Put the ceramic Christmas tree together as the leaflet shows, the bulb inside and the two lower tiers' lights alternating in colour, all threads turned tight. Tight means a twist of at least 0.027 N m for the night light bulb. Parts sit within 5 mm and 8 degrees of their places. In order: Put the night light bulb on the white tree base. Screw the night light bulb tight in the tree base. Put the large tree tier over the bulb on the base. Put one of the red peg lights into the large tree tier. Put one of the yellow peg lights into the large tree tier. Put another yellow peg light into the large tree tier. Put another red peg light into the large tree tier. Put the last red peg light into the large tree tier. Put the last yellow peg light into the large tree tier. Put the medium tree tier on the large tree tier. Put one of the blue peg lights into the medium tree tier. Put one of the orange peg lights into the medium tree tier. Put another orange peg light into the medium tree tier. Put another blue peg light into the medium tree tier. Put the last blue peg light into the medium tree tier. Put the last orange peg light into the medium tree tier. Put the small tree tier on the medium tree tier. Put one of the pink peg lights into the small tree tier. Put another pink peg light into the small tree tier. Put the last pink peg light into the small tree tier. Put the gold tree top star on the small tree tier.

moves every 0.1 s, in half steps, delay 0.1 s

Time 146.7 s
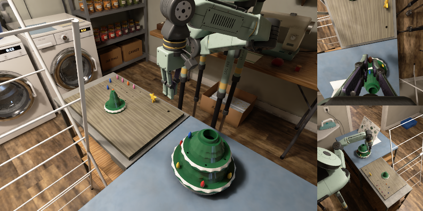C539 R515588376499600501579500561010e592556414

R572494423498460500500e511498506
R574498420500460500500e507500506
R579504419500462500500e504502501
R579508417498462500500e499506496
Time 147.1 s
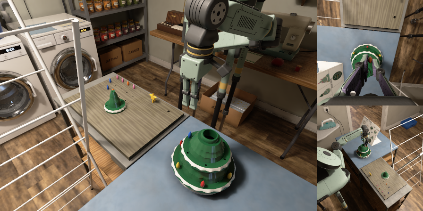C539 R530587360499600501559500581010e595556416

R579520419498466500500e498512491
R574534420498468498500e493520486
R567554426498472498500e497528485
R556570438498476498500e501536484
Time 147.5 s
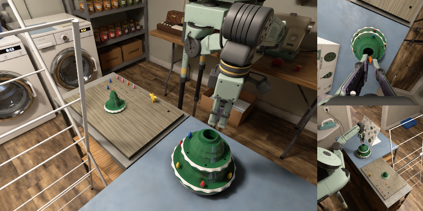C539 R546590344499600501537499593010e594558414

R537574459498486500500e510536490
R517566479
R506542493
hold
